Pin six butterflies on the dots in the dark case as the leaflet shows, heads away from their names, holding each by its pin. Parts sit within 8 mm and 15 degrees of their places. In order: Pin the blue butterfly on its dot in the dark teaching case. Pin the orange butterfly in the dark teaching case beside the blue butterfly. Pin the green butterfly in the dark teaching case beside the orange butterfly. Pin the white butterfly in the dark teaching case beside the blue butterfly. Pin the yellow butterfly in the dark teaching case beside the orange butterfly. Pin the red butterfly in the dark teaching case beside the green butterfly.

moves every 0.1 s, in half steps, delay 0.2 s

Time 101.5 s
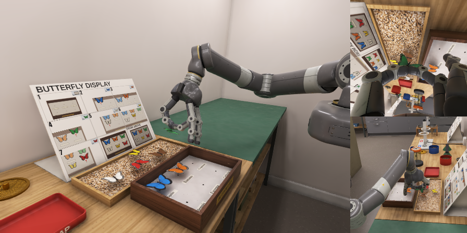C515 R502559428465590475584519449000t500490657i530595676m500507660r470595676e608524493

R517496487526452507500e490498498
R517498487526452507500e492500498
R519498489526454507500e494500498
R519498489524454507500e494500498
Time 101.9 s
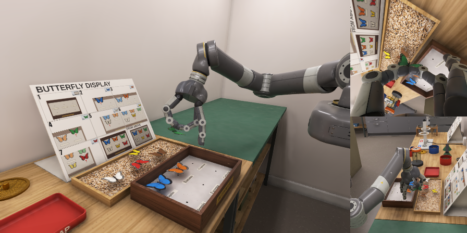C515 R506558425466592481594532488000t500490657i530595676m500507660r470595676e607524493

R517500487524452503500e486490497
R517500487522450497500e480482497
R519500487521450489500e470472494
R519502489517450483500e462464492
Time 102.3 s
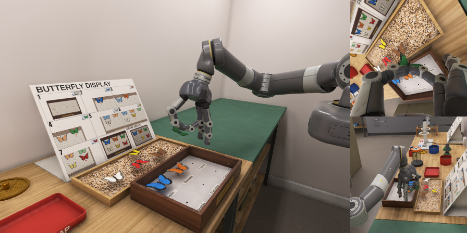C515 R510558423468594486589535528000t500490657i530595676m500507660r470595676e605523492

R517502489515448479500e458462490
R517502489513446479500e457464486
R517502487509446476500e457466484
R517504487507448476500e455470480
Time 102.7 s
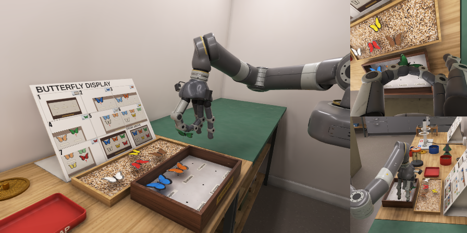C515 R514558420485598489574518565000t500490657i530595676m500507660r470595676e598517490

R517504487505446478500e459476480
R517504487503446480500e463480480
R517504489501450480500e467488480
R515506489499454482500e469490480
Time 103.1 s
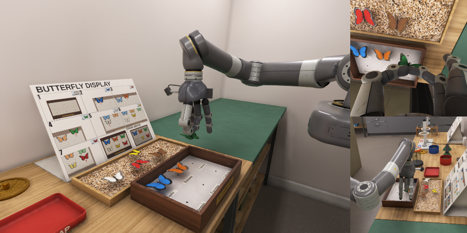C515 R518559418506600492542505591000t500490657i530595676m500507660r470595676e589511486

R512506491499460486500e473488483
R510504493499468488500e483482489
R508502496499480490500e486480491
R504502496498488494500e492480496
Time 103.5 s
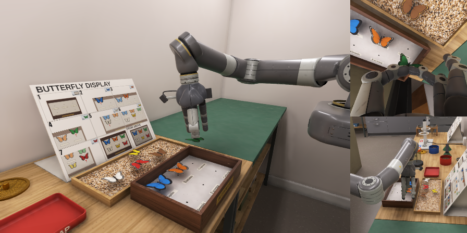C515 R522560415520598496510502599000t500490657i530595676m500507660r470595676e582508482

R502502498
hold
R500498500500500500500
R500500500
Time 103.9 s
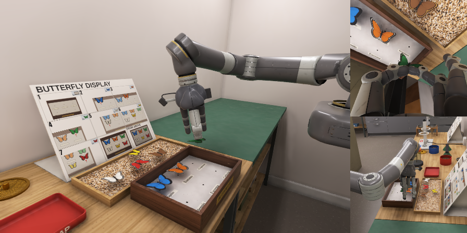C515 R523560415524597497502502600000t500490657i530595676m500507660r470595676e580504481

R500504500
R496516500498502498500
R492530502494502498500
R488542501494502500500e504550498
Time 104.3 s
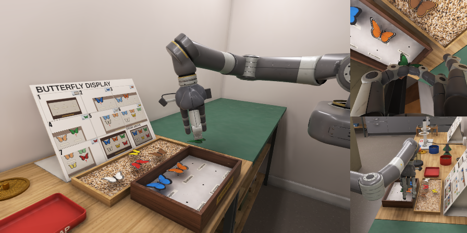C515 R523561415524597497502502600000t500490657i530595676m500507660r470595676e580505481

R490546501494502500500e504554496
R494544500e502548494
R496540500498502500500
R498530500
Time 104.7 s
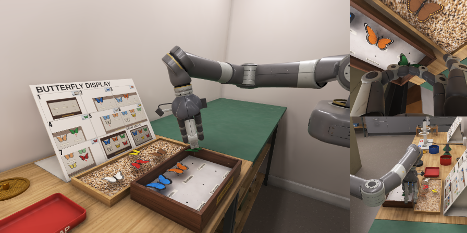C515 R520570415526596492504507600000t500490657i530595676m500507660r470595676e581513480

R500520500
R500514500
R502514500
R502512502
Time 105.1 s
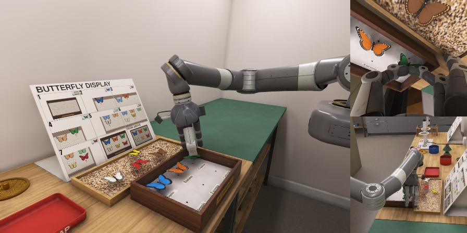C515 R520576415525596492504507600000t500490657i530596676m500507660r470595676e581519480

hold
hold
R500500502
R500492502
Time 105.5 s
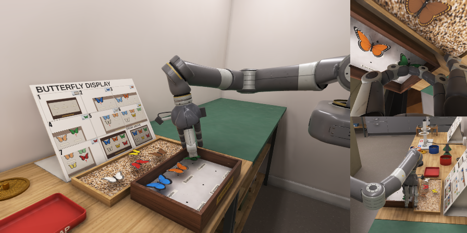C515 R520576415524597494504505600000t500490657i530596675m500507660r470595676e581519479

R500490502496494498500
R498490502498488498500e494500496
R498496498500486498500
R498504500502486500500
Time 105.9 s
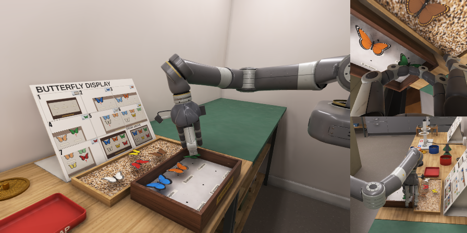C515 R520575415525597495501505600000t500490657i530595676m500507660r470595676e580517480

R498508500502490500500
R500510500
R500510500
R500510500
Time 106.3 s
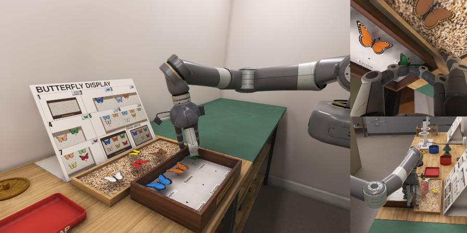C515 R520576415526596497493505600000t500490657i530595676m500507660r470595676e579518478

hold
hold
Rt500503498m500495497
R500502500t500500501m500499500
Rt500498500m500501500
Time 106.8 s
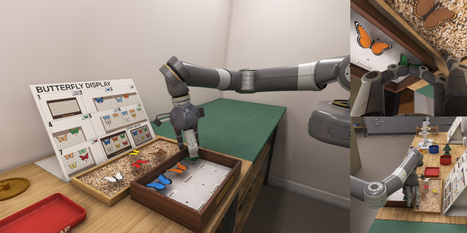C515 R520577415526597498493504600000t500490657i530595676m500507660r470595676e579519478

Rt500497500m500503500
Rt500495500m500505500
Rt500494500i500506497m500507500r500508496
Rt500496500i500514493r500517491
R502500500i500523486r500517490
Ri500519487r500516489
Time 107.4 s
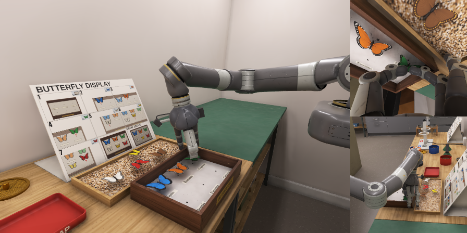C515 R519577415526597498493504600004t500485657i530598675m500512660r470598675e579519478

Ri500514489r500514489
Rt500500501i500509493r500512491
Ri500506495
R500498500r500504497
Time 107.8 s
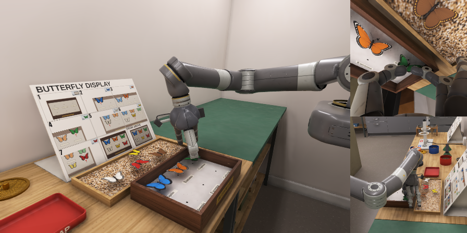C515 R520577415526596497493505600008t500484657i530619661m500515660r470619662e579519478

R500492500
R500486500i500502498
R500476500i500503497e496486500
R500472498i500503497
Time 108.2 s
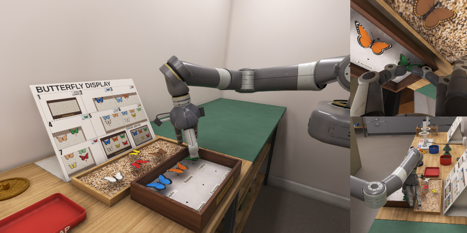C515 R520576415526597498493505600008t500484658i530620661m500515660r470625657e579518478

R496478498502504500500
R492486496504510500500i500503497
R486492491504520500500i500506494
R479494487506528502500
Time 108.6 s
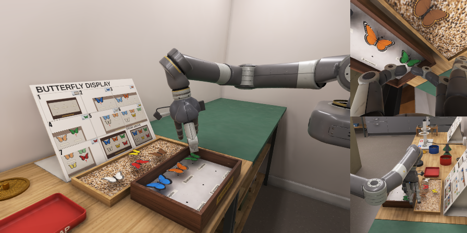C515 R519571415526597498495503600008t500484658i530618663m500515660r470625657e578514478

R469494480510538502500e475480481
R463494474512548503500e471476477
R459496474512552505500e475472479
R459496474512552505500e471470475
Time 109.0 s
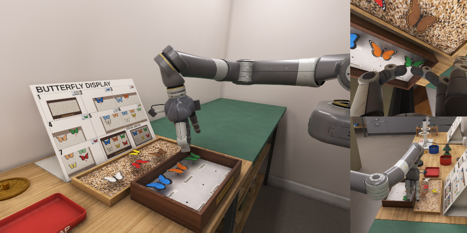C515 R514569411524597498520497598008t500484658i530619662m500515660r470625657e574509476

R459496474512552505500e473470477
R459496472512554505500e475474475
R459496474510554504500
R459500474510552504500
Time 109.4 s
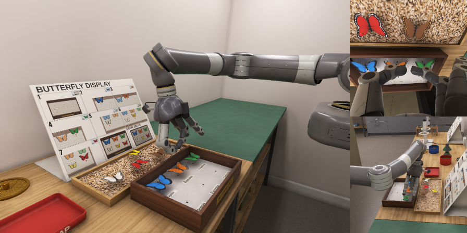C515 R504569405521598498557490581008t500484658i530619662m500515660r470625657e568502470

R459500472510552506500e477478471
R459498472508554506500e481480473
R459498474508554504500e480482469
R459498474508552504500
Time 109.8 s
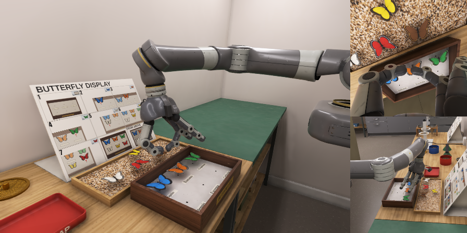C515 R495569399517599498585487550008t500484658i530619662m500515660r470625657e562496462

R459502472508552504500
R459500474508554506500
R459500474506554506500e482484465
R459500474506552504500e482492463
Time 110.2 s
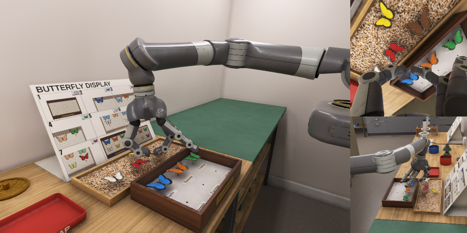C515 R486569393513599497599487510008t500484658i530619662m500515660r470625657e556491454

R459502472506554504500e480490459
R457500472504554504500e482484457
R459500474504552506500e480490457
R457500474504554506500e482494457
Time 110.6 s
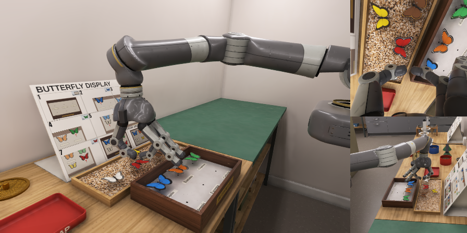C515 R477569387510599497594490468008t500484658i530619662m500515660r470625657e552488445

R459500472504554504500e484492453
R459500474504552504500e486496453
R461500474502548504500
R467500478502542504500
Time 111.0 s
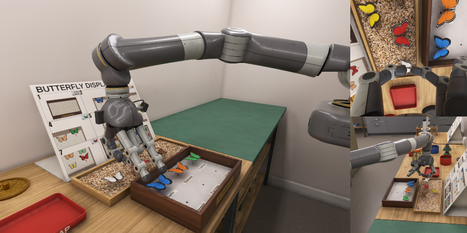C515 R467569381506600497574494433008t500484658i530619662m500515660r470625657e548486434

R473500483502534504500
R479498487502528504500
R486500493500518502500
R492500496500510502500
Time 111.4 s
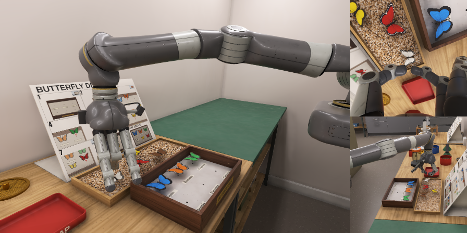C515 R460569376503600497550496413008t500484658i530619662m500515660r470625657e545486424

hold
hold
hold
R508510502
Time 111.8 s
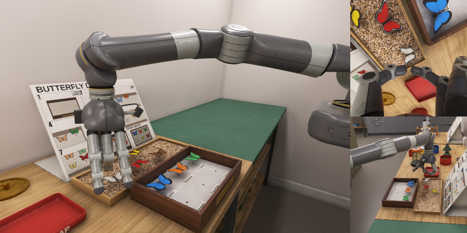C515 R459569375502600497543497410008t500484658i530619662m500515660r470625657e545486422

R516520507
R517526511
R518524509
R516522507
